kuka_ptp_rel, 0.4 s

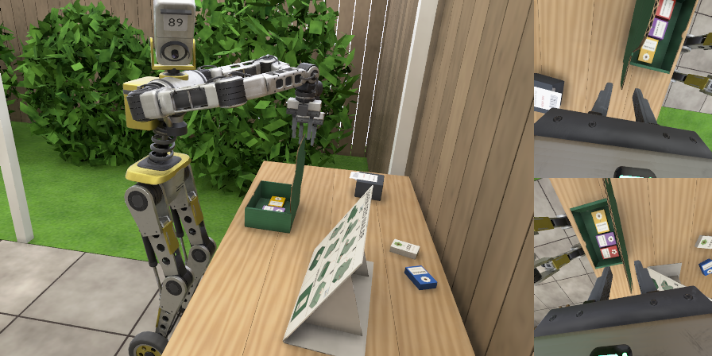R joints 104 4 -91 59 102 -97 -39, 517 -3 333, -1 0 -100, 100 7 -1, 40. L joints 106 42 -110 86 112 -74 -47, 506 192 247, 0 -21 -98, -100 -7 1, 36. Torso joints 460. Base. Camera 751 -1349 749, -23 89 -39, 96 27 5

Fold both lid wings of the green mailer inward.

R: PTP_REL {A1 -0.23, A2 -0.04, A3 -0.09, A4 -0.15, A5 -0.11, A6 0.14, A7 -0.17}
L: PTP_REL {A1 -0.13, A2 -0.12, A3 0.01, A4 -0.13, A5 -0.04, A6 0.08, A7 -0.02}
